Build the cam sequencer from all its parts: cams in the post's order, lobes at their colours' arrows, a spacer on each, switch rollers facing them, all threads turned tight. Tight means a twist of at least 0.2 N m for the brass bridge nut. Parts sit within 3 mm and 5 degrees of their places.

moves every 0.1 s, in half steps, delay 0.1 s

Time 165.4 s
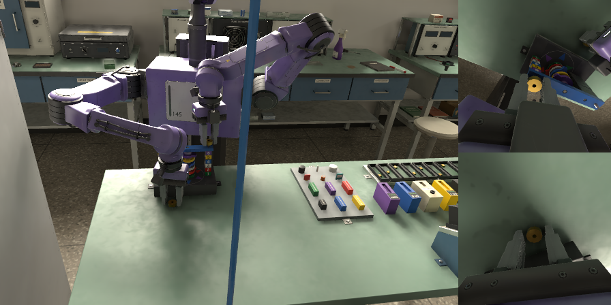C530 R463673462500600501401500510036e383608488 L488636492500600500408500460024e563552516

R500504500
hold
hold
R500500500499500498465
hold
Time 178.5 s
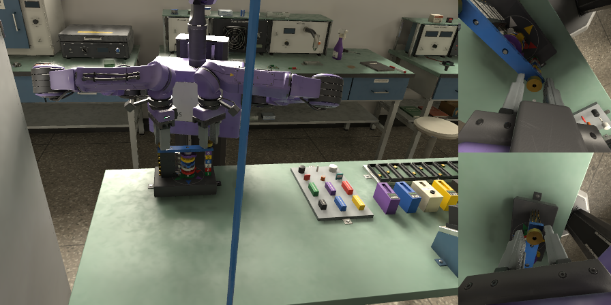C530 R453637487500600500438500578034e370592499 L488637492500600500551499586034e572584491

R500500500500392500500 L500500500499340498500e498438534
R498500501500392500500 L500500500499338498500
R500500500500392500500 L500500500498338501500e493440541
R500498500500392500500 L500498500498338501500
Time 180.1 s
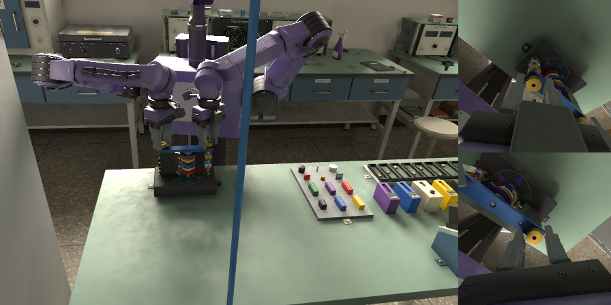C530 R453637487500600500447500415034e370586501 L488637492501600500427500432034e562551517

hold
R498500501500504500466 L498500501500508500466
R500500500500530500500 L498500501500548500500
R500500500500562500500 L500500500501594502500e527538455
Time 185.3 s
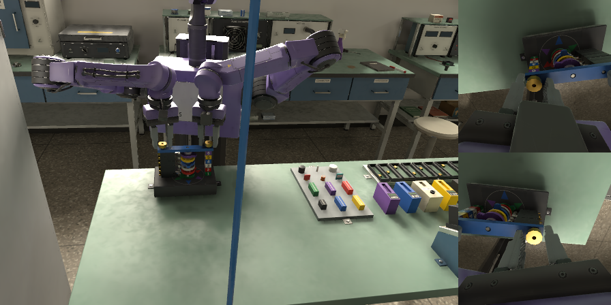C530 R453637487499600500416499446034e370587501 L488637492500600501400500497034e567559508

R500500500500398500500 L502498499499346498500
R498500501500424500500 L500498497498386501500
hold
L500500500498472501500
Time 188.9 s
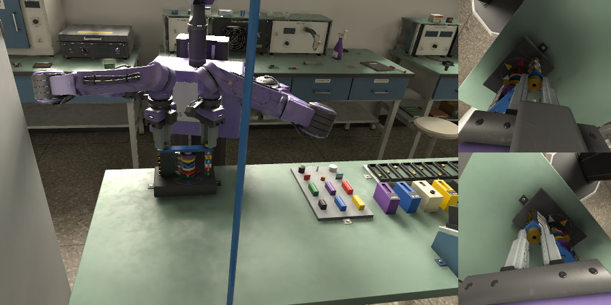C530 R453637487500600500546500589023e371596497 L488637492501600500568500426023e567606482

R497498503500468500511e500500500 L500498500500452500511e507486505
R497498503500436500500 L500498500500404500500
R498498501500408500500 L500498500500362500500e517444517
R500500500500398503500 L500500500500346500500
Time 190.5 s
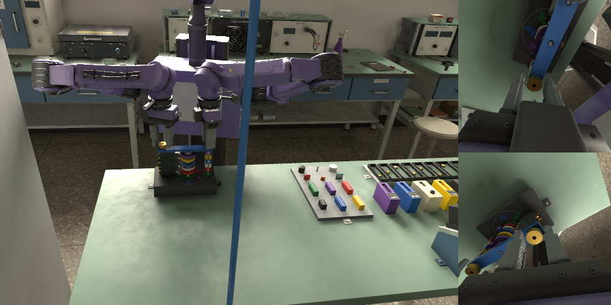C530 R453637487500600500401500510034e370589500 L488637492500600500450500586034e571571498

R500500500500392500500 L500498500500338500500e484436549
R500500500500392500500 L500500500499338498500
R500500500500392500500 L500500500499338498500e476438555
R500500500500392500500 L500500500499338498500
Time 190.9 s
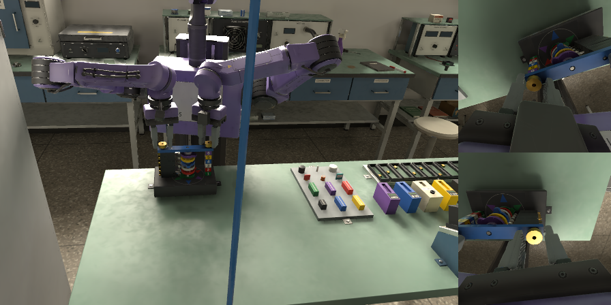C530 R453637487500600500411499454034e370587501 L488637492501600501402501519034e568561506

R500500500500394500500 L500498500497338500500e470440563
R500498500500398500500 L500498500498346501500
R500498500500424500500 L502498499498386501500
hold
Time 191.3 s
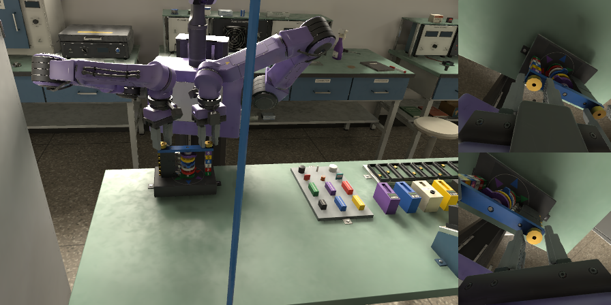C530 R453637487500600499447499415034e370585502 L488637492500600500419501442034e563552516

L502500499500472500500
hold
L500500500
hold
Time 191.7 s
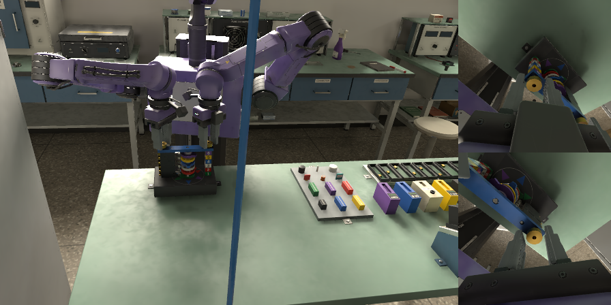C530 R453637487500600500454500411034e370585502 L488637492500600500427501432034e562551517

R498500501500506500466 L498500501500508500466
R498500501500532500500 L498500501500548500500e515520474
R500500500500564500500 L500500500500594500500
R500500500500590500500e500514494 L500500500500632500500e535556440
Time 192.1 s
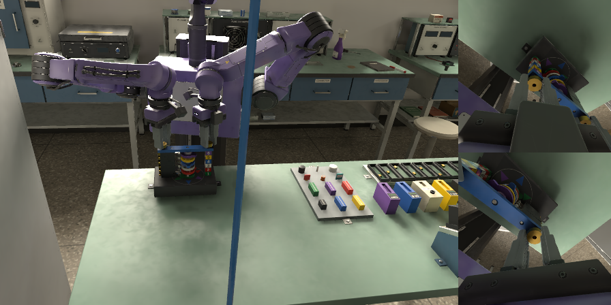C530 R453637487500600500443500418024e370585502 L488637492500600500416501446023e563553515

R500500500500604500500 L500500500500652500500
R500500500500608500500 L500500500501658502500e533570434
R500500500500608500500 L500500500501662502500
R500500500500608500500 L500500500503662500500e524568442
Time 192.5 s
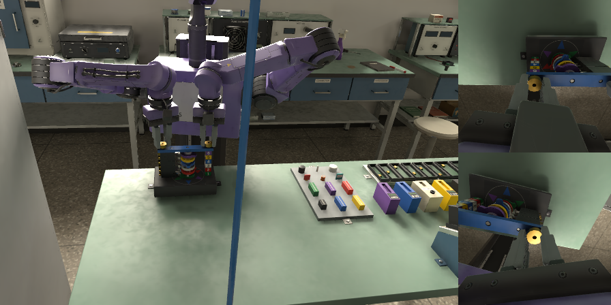C530 R453637487500600500408500460023e370587501 L488637492501600500403501525023e569562505

R500500500500610500500 L500500500503662500500
R500500500500610500500 L500500500501660502500e513568451
R500500500500610500500 L500500500501660502500
R500500500500610500500 L500500500501662502500e509570455
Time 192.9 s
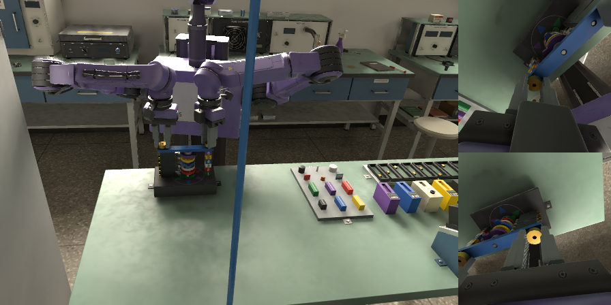C530 R453637487500600500401500516023e370589500 L488637492501600500455500589023e571572498

R500500500500610500500 L500500500501662502500
R500500500500610500500 L500498500501662502500e503570460
R498500501500610500500 L500498500500660500500
R498500501498610501500 L500498500500662500500e495570464
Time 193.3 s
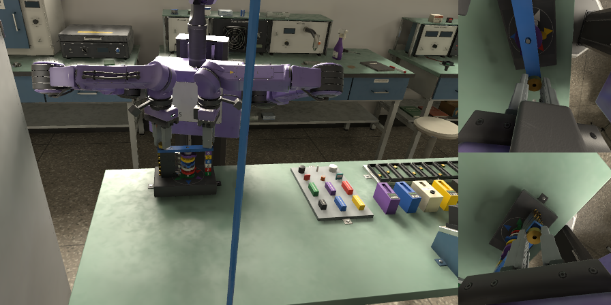C530 R453637487500600500427500568023e370591499 L488637492500600500538500592023e572582492

R498500501498610501500 L500498500500662500500
R498500501498610501500e502520493 L500498500500662500500e491570468
R498500501498610501500 L500498500500662500500
R498500501500610500500 L500498500500662500500e490570474
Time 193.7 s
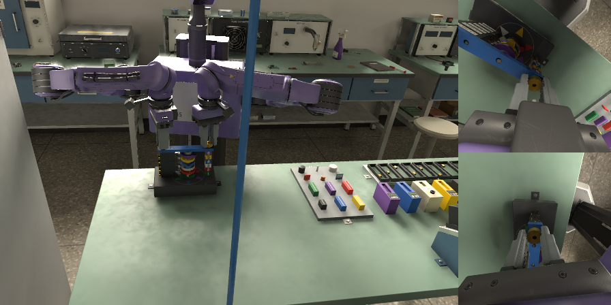C530 R453637487500600500476500597023e370593498 L488637492500600500595500532023e571593487

R498500501500610500500 L500498500501662502500
R498500501500610500500 L499498498503660500500e482572476
R498500501500604500500 L499498498501652502500
R498500501500576500500 L499498498500614500500
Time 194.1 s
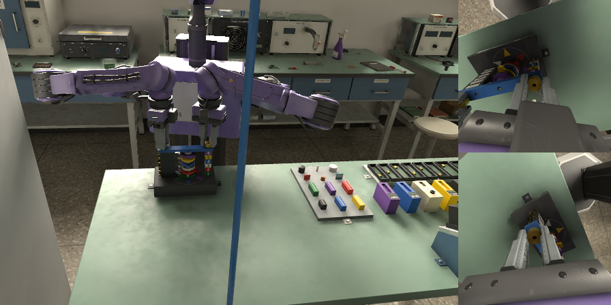C530 R453637487500600500533500594023e371596497 L488637492501600501586500450023e568603483

R498500501500546500500
hold
hold
hold
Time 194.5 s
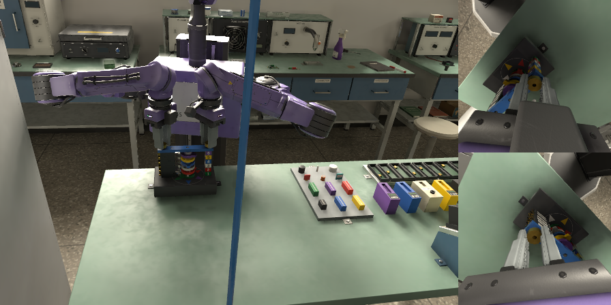C530 R453637487500600500552500586023e371597497 L488637492501600500568500427023e567607482

hold
R498500501500460500511 L499498498500452500511e507482505
R498500501500420500500 L499498498500402500500
R498500501500388500500 L498500501500360500500e520442517
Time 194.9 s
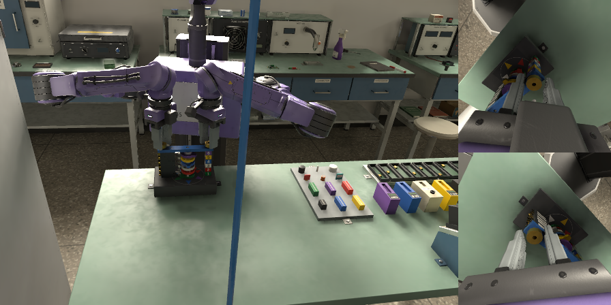C530 R453637487500600500539500592034e371596497 L488637492501600500579500439034e568605483

R500500500500374500500 L500500503498342501500
R500498500500370500500 L501500502498338501500e517432525
R500500500500368500500 L500500500500336500500
R500498500500368500500 L500498500500336500500e511432528
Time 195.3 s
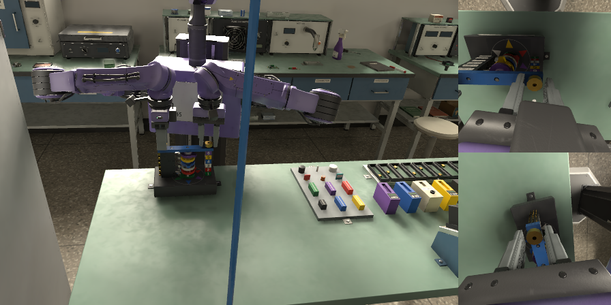C530 R452637487500600500473500596034e370593498 L488637492500600500598500519034e571594486

R500500500500368500500 L500498500500336500500
R500500500500368500500 L500498500499336498500e505434530
R500500500500368500500 L500500500499336498500
R500500500500368500500 L500500500500336500500e501438534
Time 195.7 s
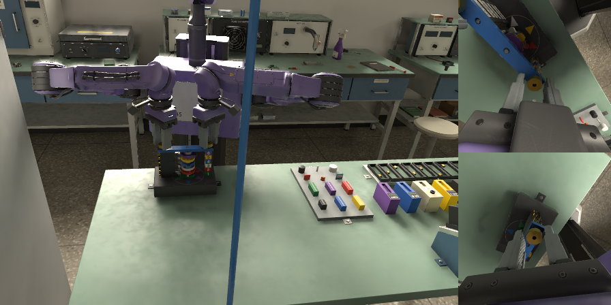C530 R453637487499600500417499556034e370590499 L488637492501600500549499587034e572584491

R500498500500368500500 L500498500500336500500
R500498500500370500500 L500498500500336500500e497436540
R500498500500370500500 L500498500499336498500
R500500500500368500500 L500500500499334498500e490436543
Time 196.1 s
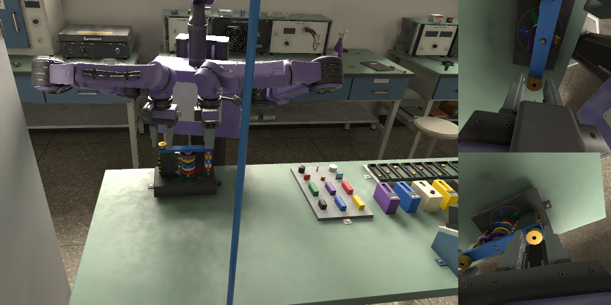C530 R453637487499600500400499490034e370588500 L488637492500600501465500594034e571573497

R500500500500368500500 L500500500499334498500
R500500500502368499500 L500500500498334501500e485438550
R501500502502374499500 L500498500498344501500
R500500500500408500500 L500498500498384501500
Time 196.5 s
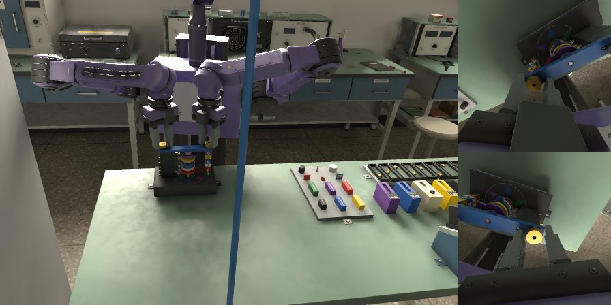C530 R453637487500600500430500429034e370586501 L488637492501600500406500533034e569563505

R500500500500446500500 L502498499500432500500
L500500500
hold
hold
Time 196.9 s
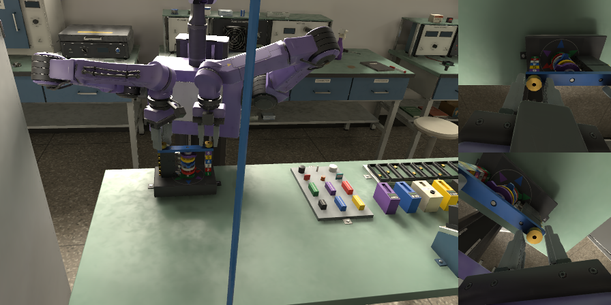C530 R453637487500600500448500414034e370585502 L488637492500600500400500504034e567559508

hold
R498500501500542500466e502510496 L500500500500500500466
R500500500500586500500 L500500500500508500500
R500500500500622500500 L500500500500542500500e510524481
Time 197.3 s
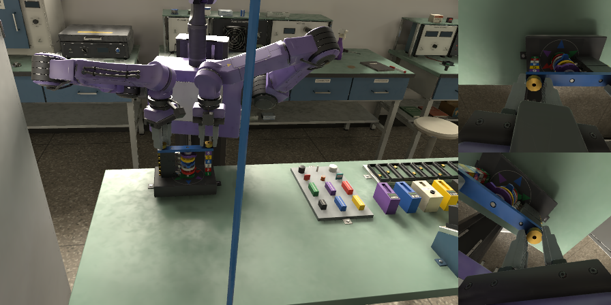C530 R453637487500600500436500423024e370586501 L488637492501600500400501504023e567559508

R500500500500638500500 L500500500500584500500
R500500500500644500500 L500500500500618500500e520552456
R500500500498646501500 L500500500500634500500
R500500500498646501500 L500500500501640502500e516560454
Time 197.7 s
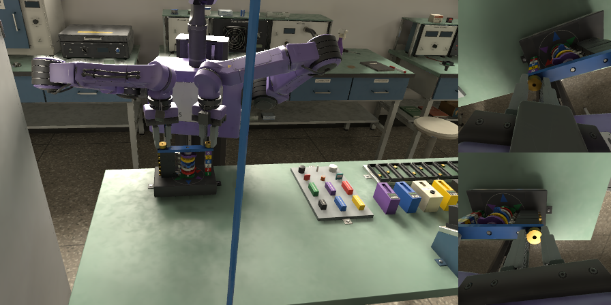C530 R453637487500600500401500486024e370588500 L488637492501600500415501552023e570566503

R500500500498646501500 L500500500501642502500
R499500498498646501500 L500500500501642502500e511562458
R499500498500646500500 L500500500501642502500
R499500498500648500500e501522492 L500500500501642502500e507562462
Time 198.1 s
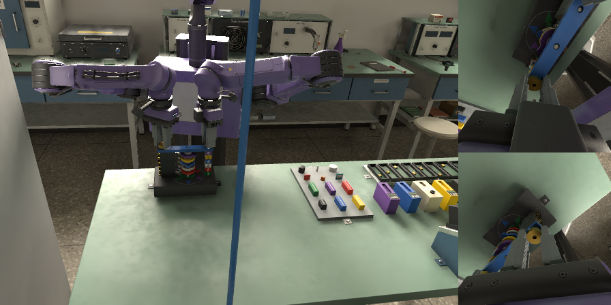C530 R453637487500600500420500559024e370590499 L488637492500600500473500596023e571575496

R497500500500648500500 L500498500502642499500
R497498500498648501500 L500498500502642499500e499560466
R497498500498646501500 L500498500502640499500
R497498500498646501500 L500498500500624500500
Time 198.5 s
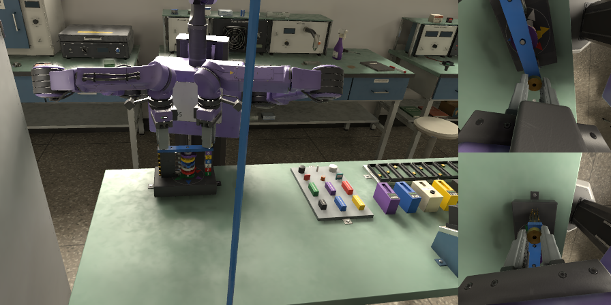C530 R453637487500600500484500599024e370594498 L488637492501600500546500589023e572583491

R497498500498640501500 L500498500500602500500e499544480
R498498501498604501500 L500498500500568500500
R498498501500562500500 L500498500500540500500
hold
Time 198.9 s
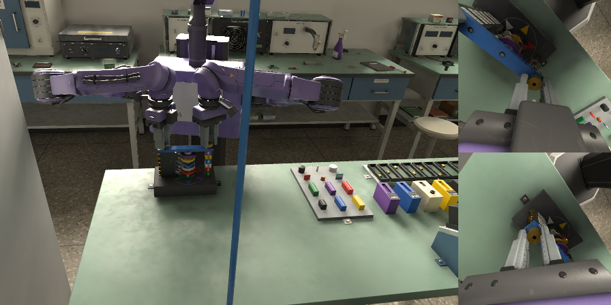C530 R453637487500600500544500590024e371596497 L488637492500600500580500561024e572589489

L498500501
hold
hold
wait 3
L497500503
